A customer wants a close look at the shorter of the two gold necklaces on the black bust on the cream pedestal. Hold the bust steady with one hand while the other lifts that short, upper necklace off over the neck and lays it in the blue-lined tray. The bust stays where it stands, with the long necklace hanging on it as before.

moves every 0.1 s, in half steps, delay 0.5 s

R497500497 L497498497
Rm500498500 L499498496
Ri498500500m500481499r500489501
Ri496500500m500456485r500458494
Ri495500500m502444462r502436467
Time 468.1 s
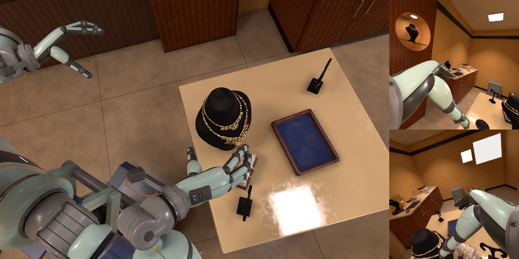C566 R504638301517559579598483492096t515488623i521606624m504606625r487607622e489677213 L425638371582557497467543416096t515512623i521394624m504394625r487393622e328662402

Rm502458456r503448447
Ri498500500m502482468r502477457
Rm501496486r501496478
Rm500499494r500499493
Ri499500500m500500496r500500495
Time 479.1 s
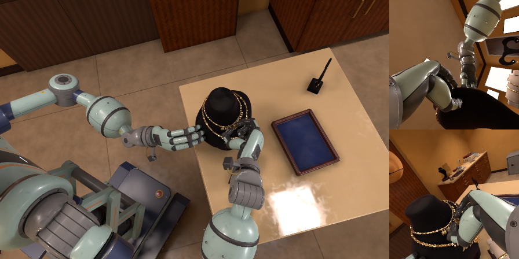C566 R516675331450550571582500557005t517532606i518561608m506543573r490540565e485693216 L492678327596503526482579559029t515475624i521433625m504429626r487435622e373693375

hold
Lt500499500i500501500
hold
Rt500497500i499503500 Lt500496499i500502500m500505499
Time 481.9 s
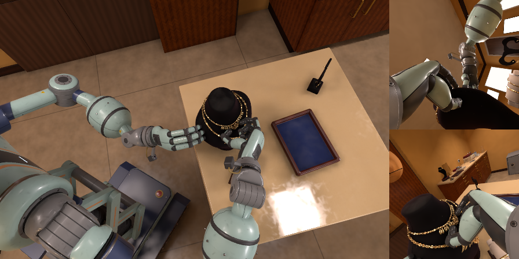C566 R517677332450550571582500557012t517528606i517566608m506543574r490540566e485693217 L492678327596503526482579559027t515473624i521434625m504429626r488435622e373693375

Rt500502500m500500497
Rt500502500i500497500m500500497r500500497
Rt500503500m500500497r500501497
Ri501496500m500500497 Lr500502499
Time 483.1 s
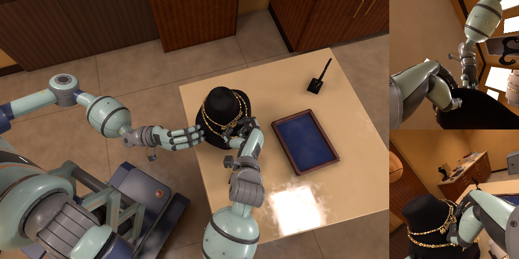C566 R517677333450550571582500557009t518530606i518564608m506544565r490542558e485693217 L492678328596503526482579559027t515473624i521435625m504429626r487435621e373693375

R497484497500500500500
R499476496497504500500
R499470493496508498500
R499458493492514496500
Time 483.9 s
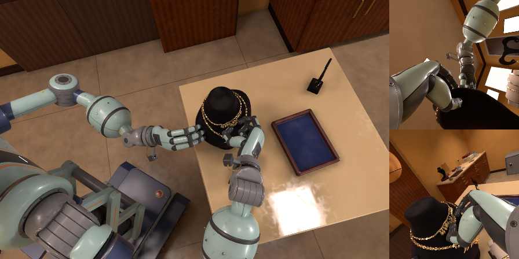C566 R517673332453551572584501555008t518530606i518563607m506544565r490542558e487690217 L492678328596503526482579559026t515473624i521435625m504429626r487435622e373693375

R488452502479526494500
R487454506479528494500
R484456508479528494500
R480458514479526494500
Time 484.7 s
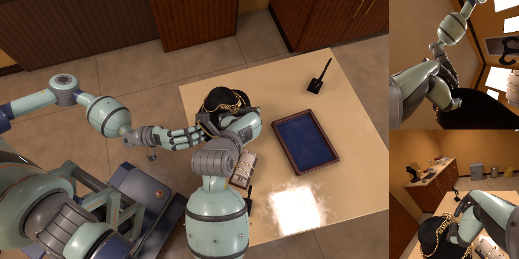C566 R516654333484573566598504520008t518530606i519562607m506544565r490542558e496655219 L492678328596503527482579559026t515473624i521435625m504429626r487435622e373693375

R468444534488516495500
R472434529490510498500
R477426522494506499500
R486416511
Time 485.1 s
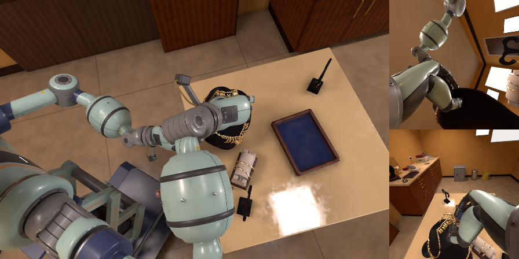C566 R511645339498583556600502500008t518530606i519562607m506544565r490542558e493624228 L492678328596503527482579559026t515473624i521435625m504429626r487435622e373693375

R491414505500502500500
R497428500
R499450498
R500474497
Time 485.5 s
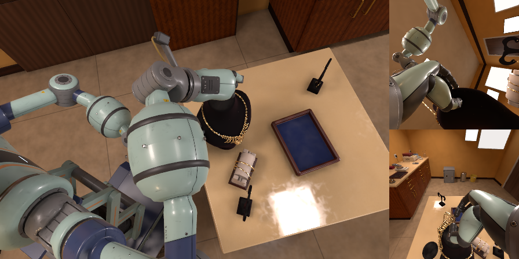C566 R506632345505587550600500491008t518530606i519562607m506544565r490542558e485605239 L492678328596503526482579559026t515473624i521435625m504429626r487435622e373693375

hold
hold
hold
hold
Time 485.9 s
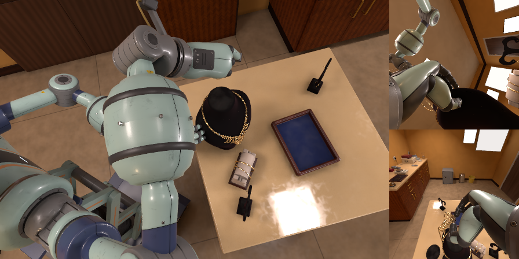C566 R505617346505587549600500490008t518530606i519562607m506544565r490542558e480598242 L492678328596503526482579559026t515473624i521435625m504429626r487435622e373693375

hold
R500500497
hold
hold
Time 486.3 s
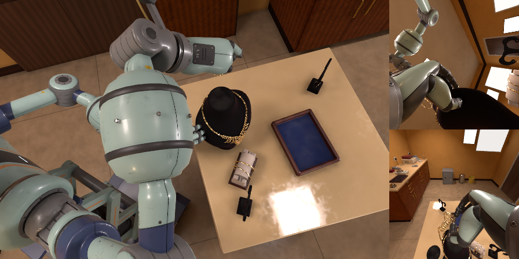C566 R505616346505587549600500490008t518530606i519562607m506544565r490542558e480598242 L492678328596503526482579559026t515473624i521435625m504429626r487435622e373693375

hold
hold
hold
hold
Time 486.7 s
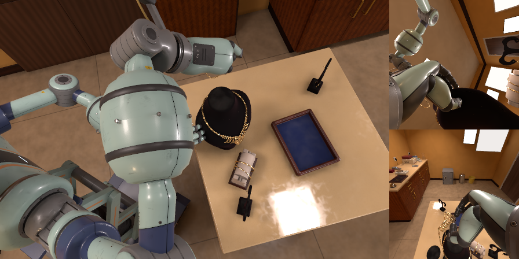C566 R505617346505587549600500490008t518530606i519562607m506544565r490542558e480598242 L492678328596503526482579559026t515473624i521435625m504429626r487435622e373693375

hold
Lt500497500
R499498496
hold
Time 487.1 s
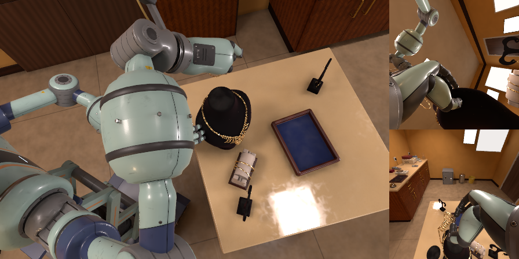C566 R505617346505587549600500490008t518530606i519562607m506544565r490542558e480598242 L492678328596503526482579559026t515473624i521435625m504429626r487435622e373693375

Lt500496499
hold
hold
hold
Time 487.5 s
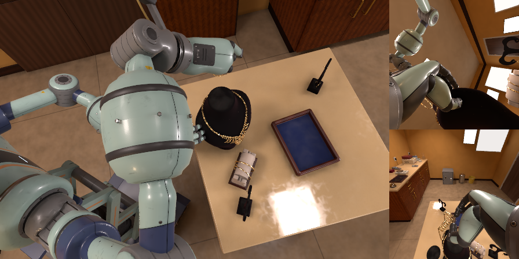C566 R505617346505587549600500490008t518530606i519562607m506544565r490542558e480598242 L492678328596503526482579559027t515474624i521435625m504429626r487435622e373693375

hold
hold
hold
hold
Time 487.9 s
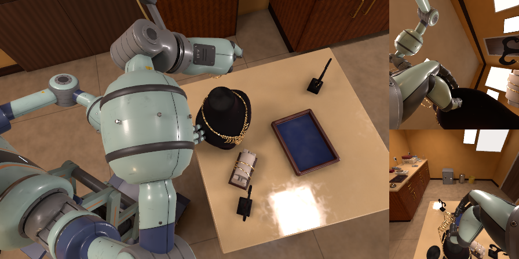C566 R505616346505587549600500490008t518530606i519562607m506544565r490542558e480598242 L492678328596503526482579559026t515473624i521435625m504429626r487435622e373693375

hold
hold
R503500497
R525502495500496500500
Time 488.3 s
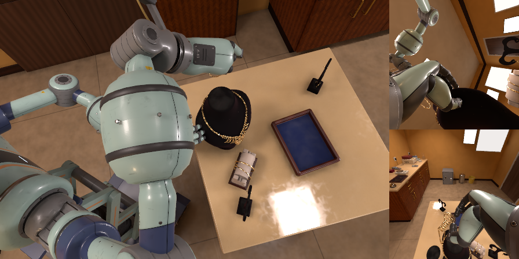C566 R505616346505587549600500490008t518530606i519562607m506544565r490542558e480598242 L492678328596503526482579559026t515474624i521435625m504429626r487435622e373693375

R550504492502492499500
R579506489502488499500 Lm500506498
R601508487502486499500e537538519
R609510488500486497500e536538525
R609512488500486497500
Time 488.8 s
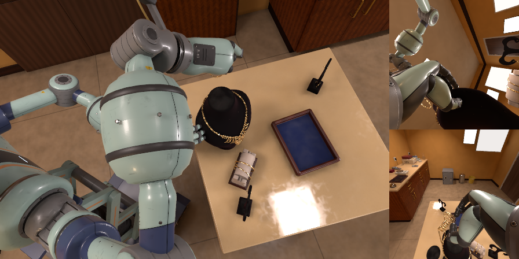C566 R506617346505587549600500491008t518530606i519562607m506544565r490542558e481599241 L492678328596503526482579559026t515474624i521435625m504429626r487435622e373693375

R604516487500486497500
R596522488502486496500i500497499
R586538488503486497500
R576554489502488499500
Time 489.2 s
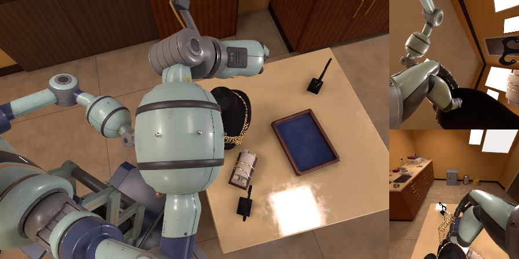C566 R524618345501587550600499500008t518530606i519562607m506544565r490542558e487607240 L492678328596503526482579559026t515474624i521435625m504430626r487435622e373693375

R566570489500490497500
R558582491502490496500
R550592492502490499500
R548596492502490499500
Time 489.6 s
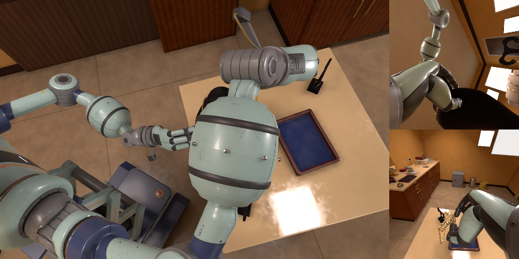C566 R545623343497587550599497511008t518530606i518562607m506544565r490542558e492614241 L492678328596503526482579559026t515474624i521435625m504430626r487435622e373693375

R545596492502490499500
R542596491500490497500
R539594491497492497500
R535592492495494497500
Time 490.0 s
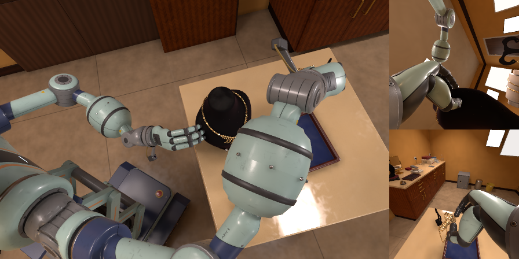C566 R560638342494586550598496519008t518531606i518562608m506544565r490542558e497623241 L492678328596503526482579559026t515474624i521435625m504430626r487435622e373693375

R525590492492496496500
R515586493489496493500
R508580491485498491500
R503576487482500491500e509514542
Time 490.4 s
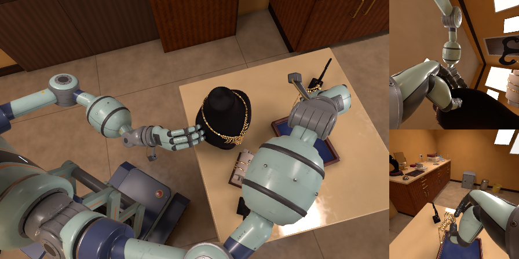C566 R570659341491587549596495527008t518531606i518562608m506544565r490542558e500632242 L492678328596503526482579559026t515474624i521435625m504430626r487435622e373693375

R500570484482500491500
R501566479481502490500
R502562475480502491500
R504560473480502491500
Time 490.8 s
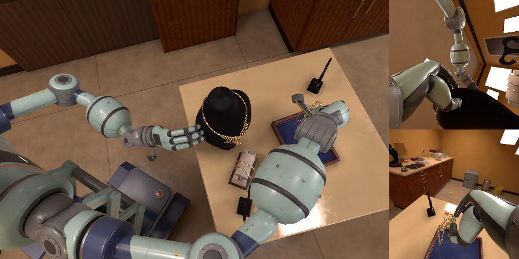C566 R575679340493590542595493530007t518531606i518562608m506544565r490542558e501636245 L492678328596503526482579559026t515474624i521435625m504430626r487435622e373693375

R506558472481500490500e504496549
R504554471484500490500e504494549
R504546471488502492500e503500542
R503544472491502495500e505508540
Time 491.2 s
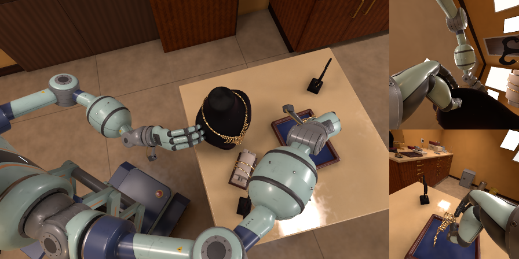C566 R577694336499596529595491531007t518531606i518562608m506544565r490542558e502638246 L492678328596503526482579559026t515474624i521435625m504430626r487435622e373693375

R503544472492500496500
R504538473493500495500
R504528476
R500520482497502497500
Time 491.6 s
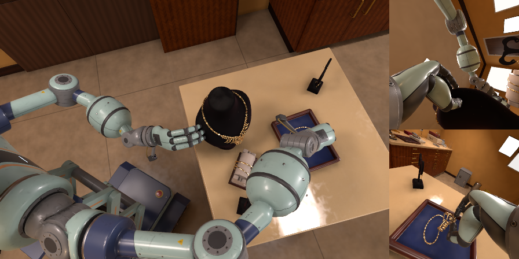C566 R579707331506598517594489532007t518531606i518562608m506544565r490542558e502637249 L492678328596503526482579559026t515474624i521435625m504430626r487435622e373693375

R498510488
hold
hold
hold
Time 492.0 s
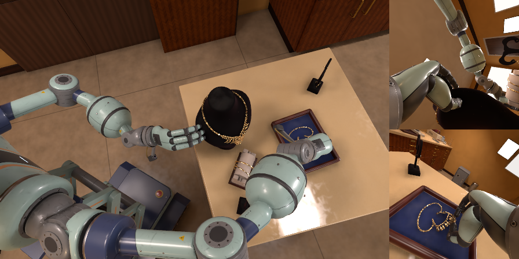C566 R581716326509599512594487533007t518531606i518562608m506544565r490542558e503640250 L492678328596503526482579559026t515474624i521435625m504430626r487435622e373693375

hold
hold
R496496495
hold
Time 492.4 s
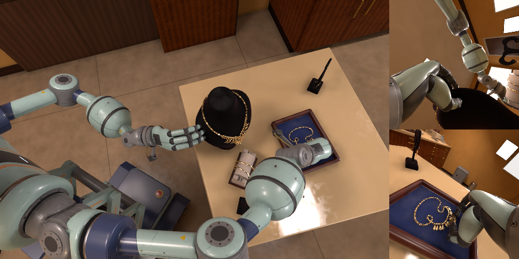C566 R581718325510599511594487532007t518531606i518562608m506544565r490542558e503640250 L492678328596503526482579559026t515474624i521435625m504430626r487435622e373693375

hold
hold
hold
hold
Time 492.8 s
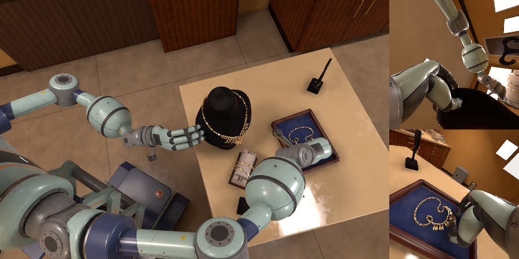C566 R581718325510599511594486532007t518531606i518562608m506544565r490542558e503640250 L492678328596503526482579559026t515474624i521435625m504430626r487435622e373693375

hold
hold
R496502495
R496506495
